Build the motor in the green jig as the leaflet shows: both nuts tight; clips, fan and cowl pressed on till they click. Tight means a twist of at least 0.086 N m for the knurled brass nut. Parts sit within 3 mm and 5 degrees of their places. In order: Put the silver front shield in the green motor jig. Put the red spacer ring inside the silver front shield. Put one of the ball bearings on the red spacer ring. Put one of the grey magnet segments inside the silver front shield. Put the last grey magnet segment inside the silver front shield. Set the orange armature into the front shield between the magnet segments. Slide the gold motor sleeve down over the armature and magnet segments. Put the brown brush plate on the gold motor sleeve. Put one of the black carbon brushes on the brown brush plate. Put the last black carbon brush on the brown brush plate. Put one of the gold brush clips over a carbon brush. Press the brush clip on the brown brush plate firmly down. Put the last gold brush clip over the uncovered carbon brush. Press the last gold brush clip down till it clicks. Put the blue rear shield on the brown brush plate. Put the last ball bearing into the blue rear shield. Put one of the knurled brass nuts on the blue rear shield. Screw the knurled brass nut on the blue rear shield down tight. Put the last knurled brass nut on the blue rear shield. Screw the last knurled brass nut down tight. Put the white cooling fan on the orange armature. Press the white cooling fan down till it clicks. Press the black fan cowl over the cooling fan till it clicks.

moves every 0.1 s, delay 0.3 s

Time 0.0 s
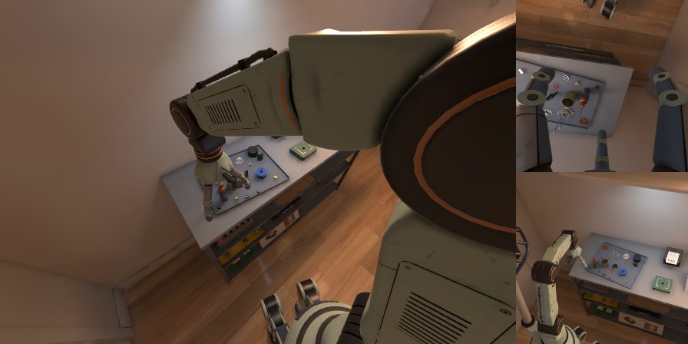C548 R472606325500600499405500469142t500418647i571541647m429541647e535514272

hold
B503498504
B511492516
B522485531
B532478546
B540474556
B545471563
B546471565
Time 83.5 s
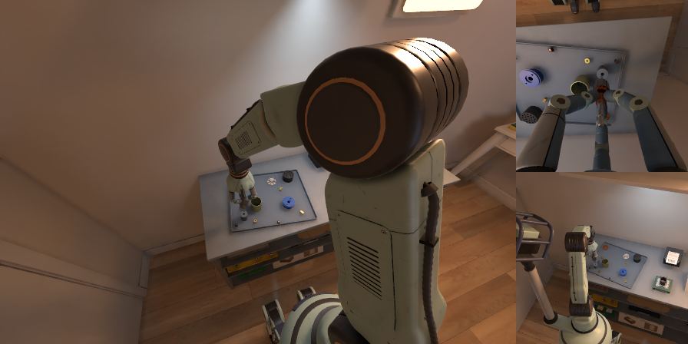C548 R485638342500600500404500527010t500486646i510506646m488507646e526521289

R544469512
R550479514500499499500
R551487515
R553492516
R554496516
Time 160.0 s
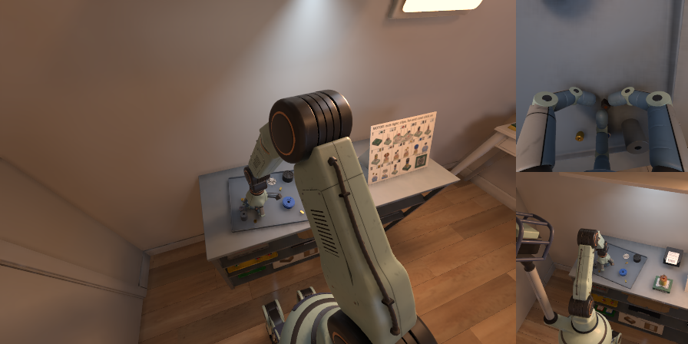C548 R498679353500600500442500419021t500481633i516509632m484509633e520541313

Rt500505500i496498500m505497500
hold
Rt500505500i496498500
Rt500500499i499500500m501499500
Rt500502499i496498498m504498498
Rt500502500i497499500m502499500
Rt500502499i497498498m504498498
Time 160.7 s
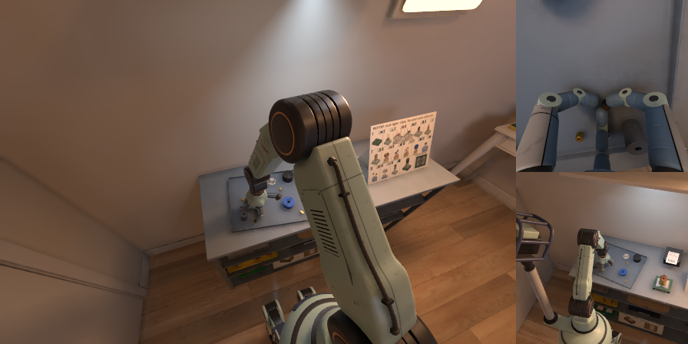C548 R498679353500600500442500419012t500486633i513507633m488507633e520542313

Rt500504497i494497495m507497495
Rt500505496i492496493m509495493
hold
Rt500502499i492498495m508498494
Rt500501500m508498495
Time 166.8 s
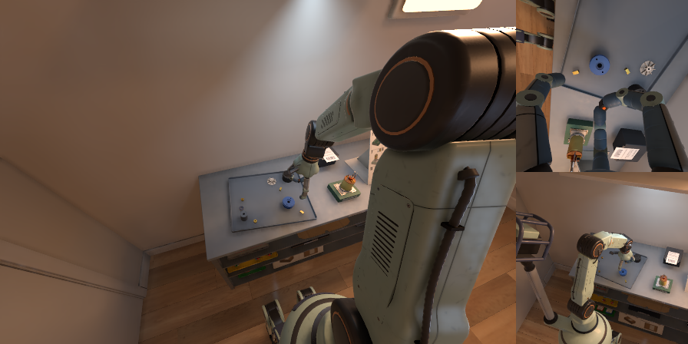C548 R542640363493600506500494600043t500434646i511504631m490502631e546520293

R528500506502534500500
R528500505502533500500
R528500505502533499500
R527500506501533499500
R528500506501534499500
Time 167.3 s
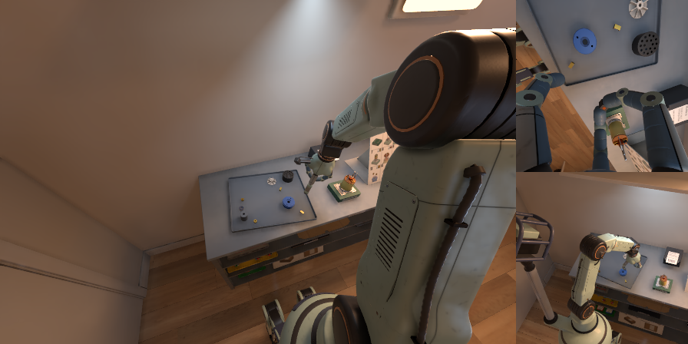C548 R558640366497599512560492580044t500433645i511504631m490502631e550520294

R528500506502534499500
R528500506502533499500
R528500506501533499500
R527500506501533499500
R527500506501533499500
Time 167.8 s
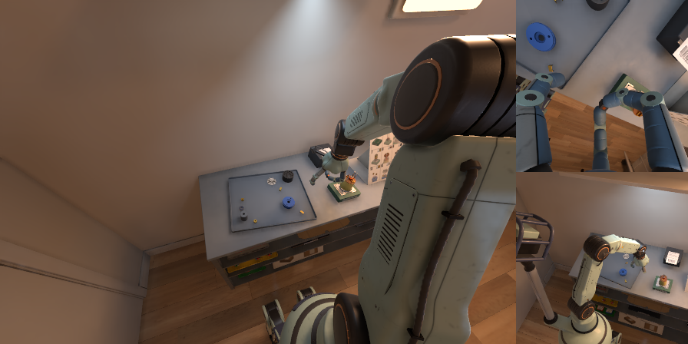C548 R573640370506599513595490529043t500434646i511504631m490502631e554521296

R528500506501534498500
R528500506501533498500
R528500506501533498500
R528501506501534498500
R528502507501534498500
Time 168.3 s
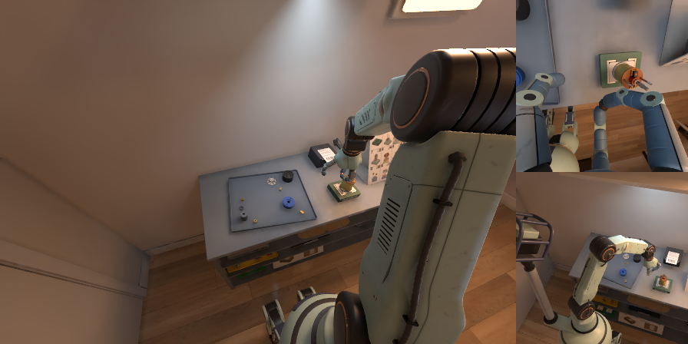C548 R589640373515599508594488468044t500433645i511504631m490502631e558525301

R526506507500533499500
R525511506500532499500
R517519504500525498500
R508525502500516498500
R501524500500508499500
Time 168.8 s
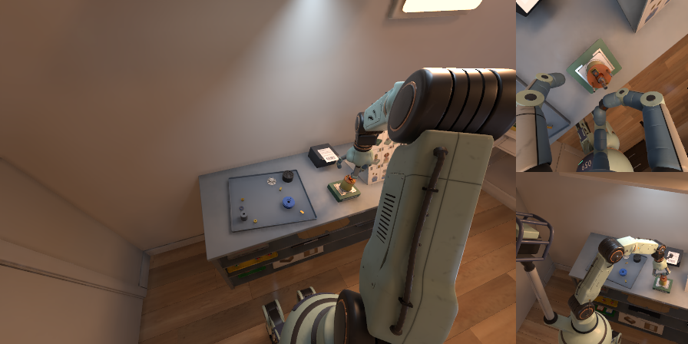C548 R604642376519598497556487418043t500434646i511504631m490502631e565532309

R500518500
R500510500
hold
hold
hold
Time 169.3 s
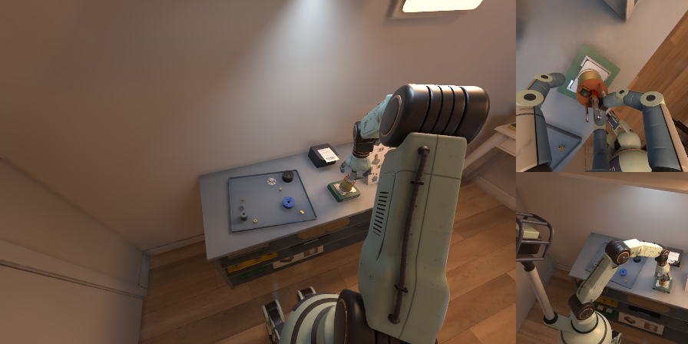C548 R607652377519598493537486408044t500433645i511504631m490502631e568539316

R499500501501499500500
R499501501
R499502501501499501500
R500503501
R500502500
R500501500
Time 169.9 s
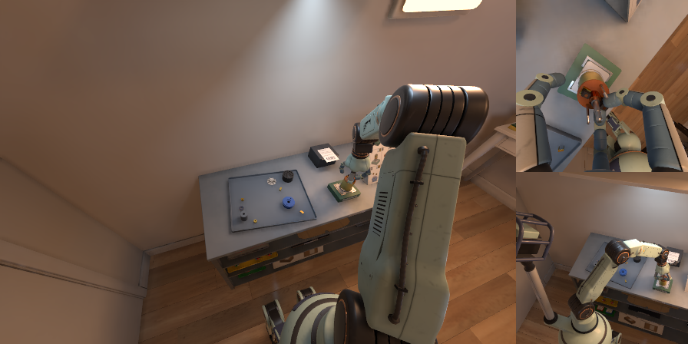C548 R607653377520598494538487409043t500434645i511504631m490502631e568539316

R499501500
hold
R498500499
hold
R499500500499495501500
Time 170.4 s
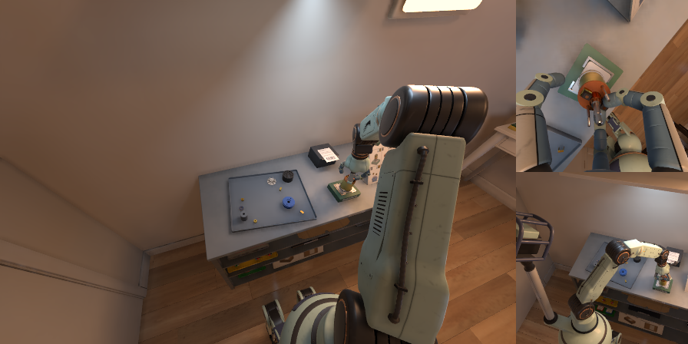C548 R607654378519598494539487409044t500433645i511504631m490502631e569540317

R500500500499493503500
R501500500499503505500
R502500501499514505500
R501501501498508505500
R501502500498496506500
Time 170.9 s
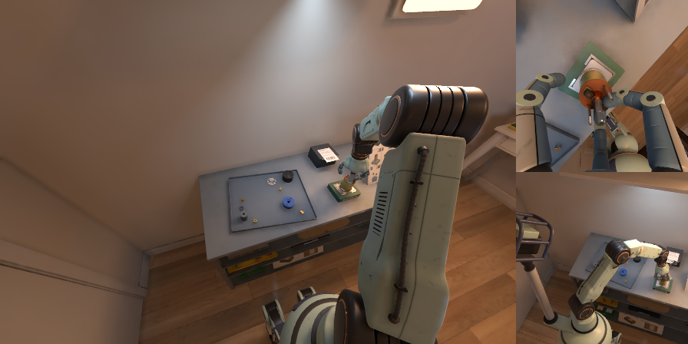C548 R606654377517598495544487411043t500434645i511504631m490502631e569540316

R501501500498494506500
R501502500499498505500
hold
R500502500500500501500
R500501500
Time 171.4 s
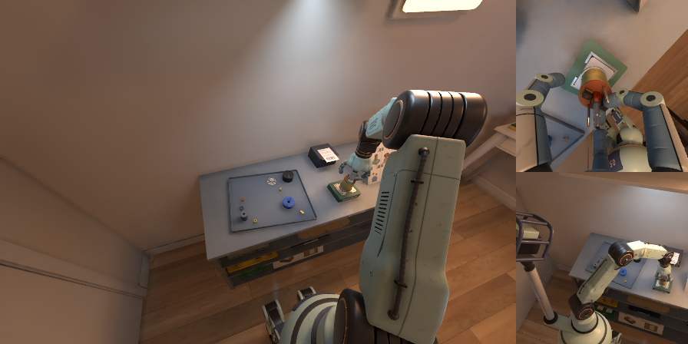C548 R606654377507599490540488409044t500433645i511504631m489502631e572543318

hold
hold
R500500500
R500498500
R500497500500500496500
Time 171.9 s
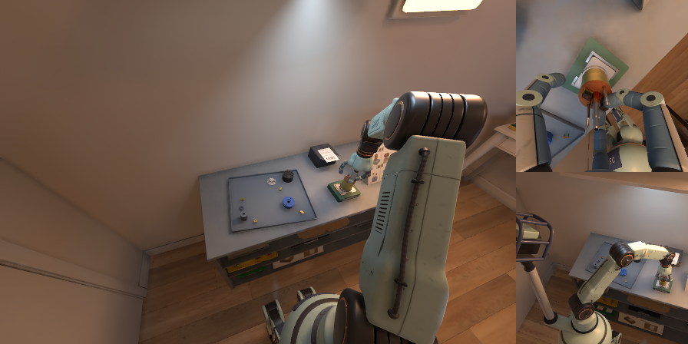C548 R606654378504599490540489409043t500433645i511504631m489502631e573543318

R500497500502500493500
R499498500503500491500
R500499500503500490500
R500500500502500493500
hold
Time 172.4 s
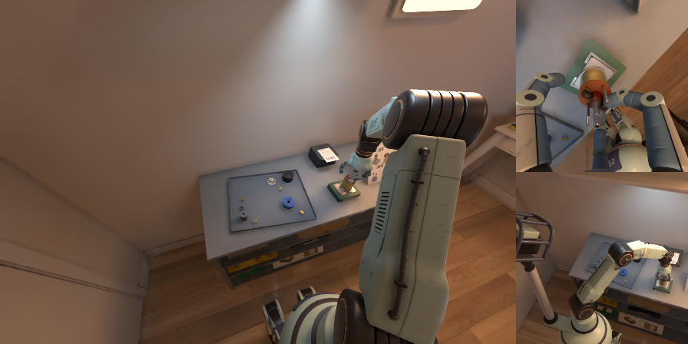C548 R606653377509599491540488409044t500433645i511504631m489502631e571542317

hold
R500501500500501500500
R500501500500502500500
R500501501
R500502501
